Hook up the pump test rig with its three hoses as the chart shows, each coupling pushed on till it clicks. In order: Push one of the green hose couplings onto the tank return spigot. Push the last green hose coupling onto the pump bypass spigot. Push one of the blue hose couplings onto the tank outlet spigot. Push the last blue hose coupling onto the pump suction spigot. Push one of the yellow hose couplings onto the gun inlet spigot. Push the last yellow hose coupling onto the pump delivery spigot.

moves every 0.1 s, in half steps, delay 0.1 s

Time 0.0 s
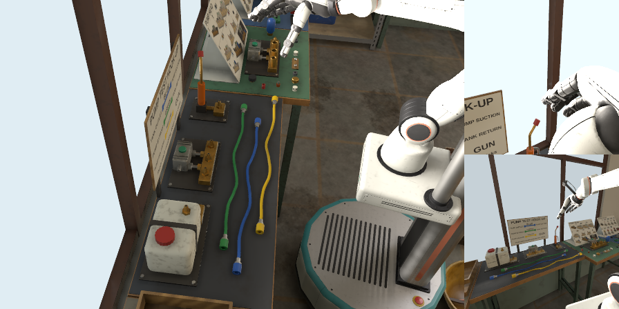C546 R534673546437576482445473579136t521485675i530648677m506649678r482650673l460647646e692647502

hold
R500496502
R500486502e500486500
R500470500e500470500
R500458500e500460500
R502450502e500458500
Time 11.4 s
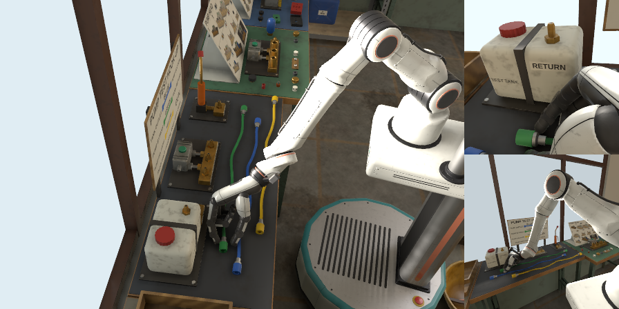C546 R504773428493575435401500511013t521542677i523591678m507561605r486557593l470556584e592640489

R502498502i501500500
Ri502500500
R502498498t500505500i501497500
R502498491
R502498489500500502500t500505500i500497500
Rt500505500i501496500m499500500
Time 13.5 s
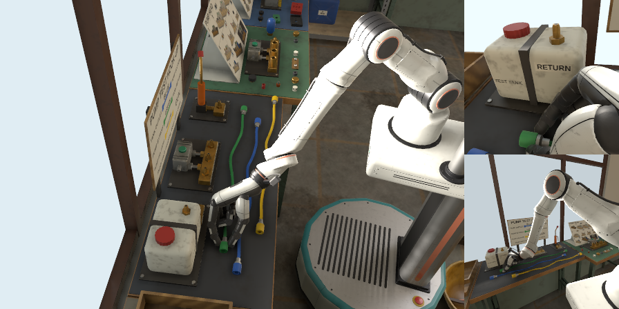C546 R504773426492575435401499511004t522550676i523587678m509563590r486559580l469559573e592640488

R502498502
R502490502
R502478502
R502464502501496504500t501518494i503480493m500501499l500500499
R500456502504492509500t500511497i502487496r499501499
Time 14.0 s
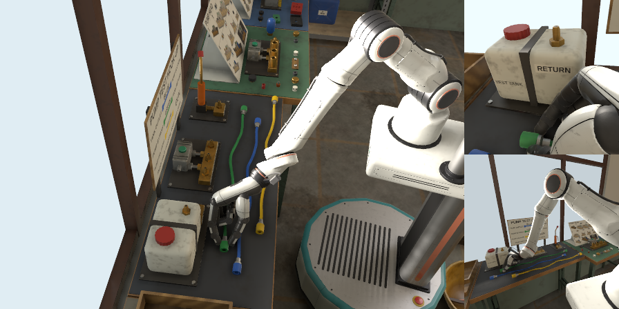C546 R504770426492575435401499511004t520550676i522587678m509564589r486561580l469559572e594638489

R498456502507486513500t500509497i502488496
R498462502508482519500
R499466504509478523500i502489497
R498468502511476524500t501513496i502488496
R498470502511476524500t501516495i502485495
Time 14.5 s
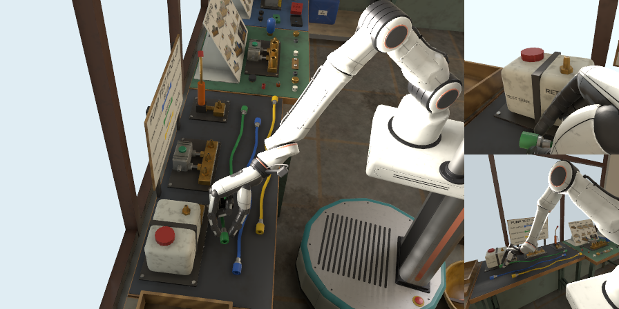C546 R503760427489579440402483495006t520548676i523587677m509565588r485561579l468560572e597633492

R497472503511476524500t501518494i502482494m500499501
R497472503513478524500t502521493i503480493
R497470503513478524500t502519494i503481494
R496472501513478524500t502520493i504480493
R495474503515478523500t502523492i504477492
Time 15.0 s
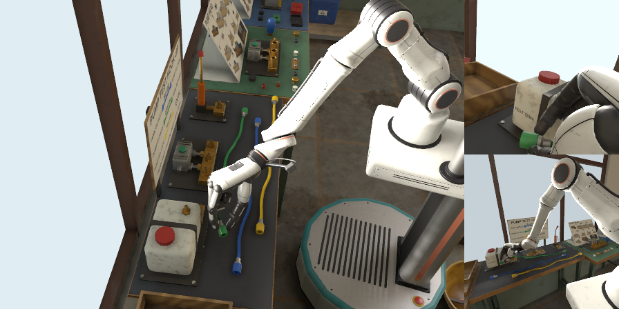C546 R501753428482584448413462468005t519549676i523587677m509564589r485561579l468560572e598631495

R493472504517478523500t502526491i504474490
R493472504517480521500
R492474502517480521500
R492476502519480523500
R494476501521480522500t503522493i503477492
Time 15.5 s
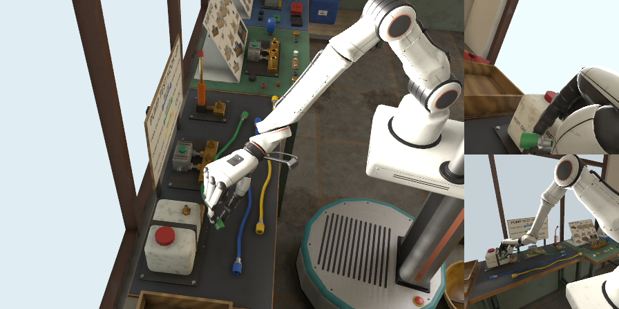C546 R498747429474587458429453447004t518550676i523586677m509564589r485561579l468560572e600629497

R494476501521482522500t503525491i503475490
R494474501521482522500t503522492i502477491m500501499
R494476501523484522500t503518494i502481494
R494476501523484522500t502512496i502488496
R496476501525484521500t501510497i502490497
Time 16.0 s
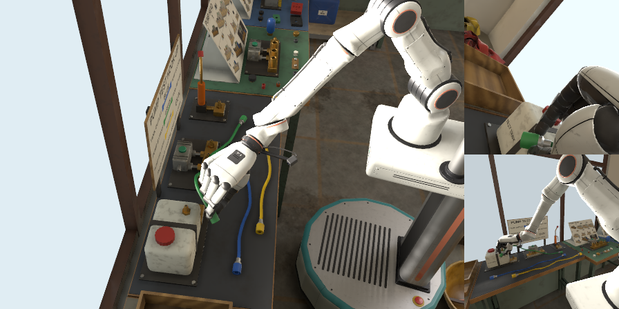C546 R495741430461588472449454427005t519549676i522587677m510564588r485561579l468560572e603627497

R497478503525484521500i502489497
R497478503525484521500
R495478503525486521500t501512496i502488496m500500501
R494478501525484521500
R494478501525484521500t500510497i502489496
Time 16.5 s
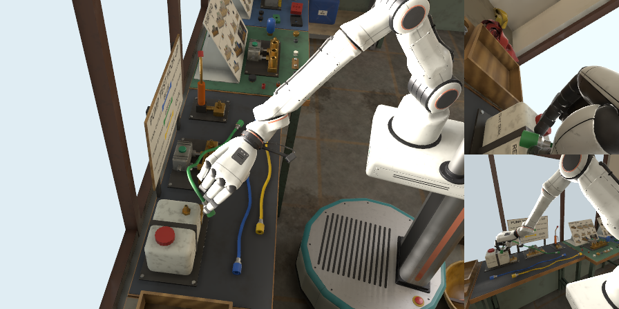C546 R492736431447583486470465411006t519549676i523587677m510564589r485561579l468560572e607624497

R493478504523484522500i501489497
R493480504523482524500
R491482506523482522500t500512497i502488497
R491482504523482520500t500511497i502489497
R491482504523480520500t500514496i502486495l501500501
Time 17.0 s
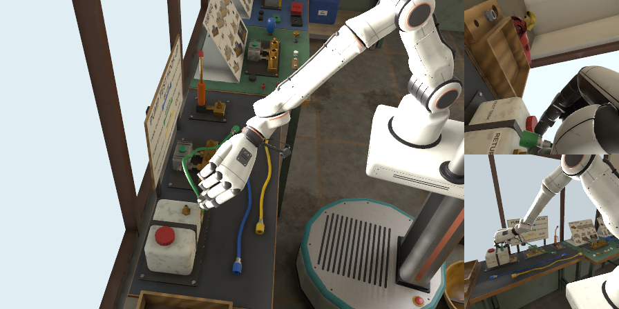C546 R489730432432573493491483402006t519549676i523587678m510564589r485561579l468560572e609623497

R493486506518482519500t500516495i502483494
R493488506514486516500t501519494i503481493
R497492505510490508500t501522492i503479492l501500500
R498494502505496505500t500515495i502485495m500500499
Rt500510497i501490497
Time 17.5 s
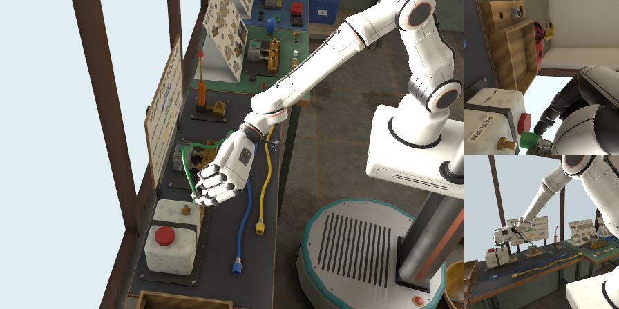C546 R486727433423564494506497400005t519549676i522586677m510564589r485561579l469560572e609622497

R502498500500500500500
hold
Rt500511497m500500501
hold
hold
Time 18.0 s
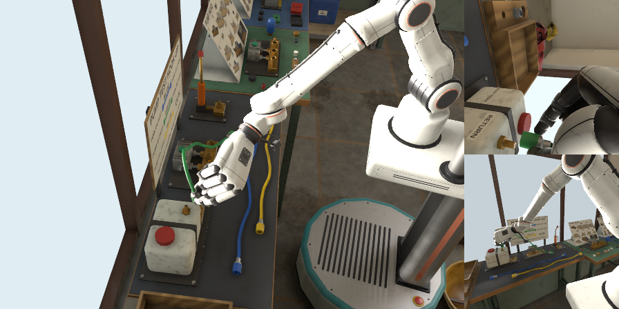C546 R486727433423564494506497400006t519548676i522586677m510564589r485561579l469560572e609623497

hold
hold
hold
hold
R500498502501500504500
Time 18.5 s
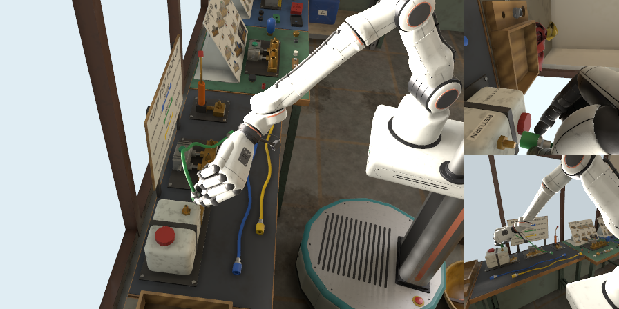C546 R486727433424564494506497400006t519548676i522586677m510564589r485561579l469560572e609623497

R496500501500500508500
R489504498497500517500t500514496i502487496
R482508500495500526500t501517495i503484495
R482514502497502523500t501520494i503481494
R484516503497502517500t501522493i503479493
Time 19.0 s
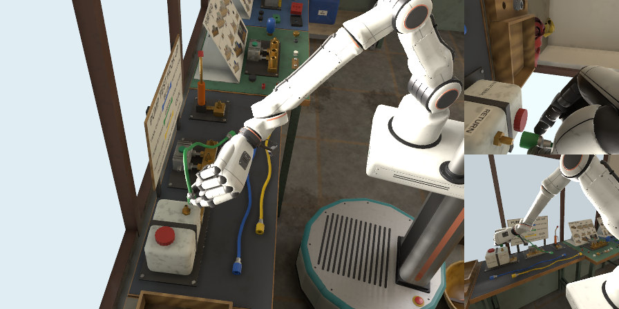C546 R482729432416553493506495400005t519549676i523586677m510564589r485561579l469560572e605625496

R492518502t502524492i504476491
R498518502t502522492i504477491
R502516502t502523492i503475491
R502516502t503524491i503475490
R502520502
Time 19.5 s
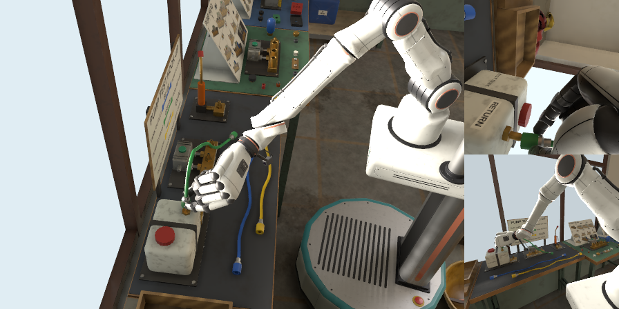C546 R480733432413548493506495400004t516550675i523586677m510564589r485561579l469560572e602628495

R502522502t507524491i504475490
R502522502
Rt512523492
hold
R503518503502500498500
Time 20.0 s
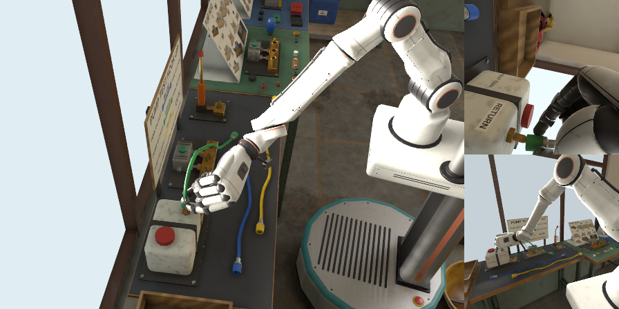C546 R480734432412547492506494400002t511551674i524584676m510564589r485561579l469560572e601629494

Rt514524492
Rt513524492i503478492
hold
hold
hold
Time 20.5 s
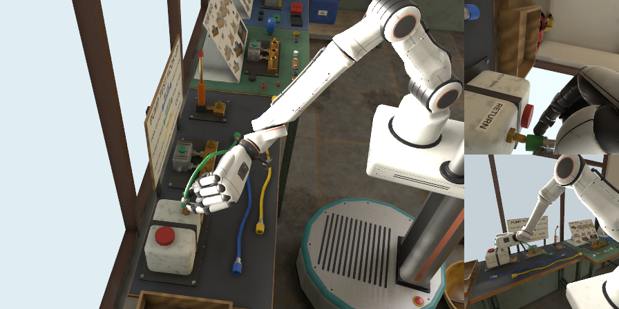C546 R480735432412547492506494400002t511551674i523585677m510564589r485561579l469560572e601629494

hold
hold
hold
hold
hold
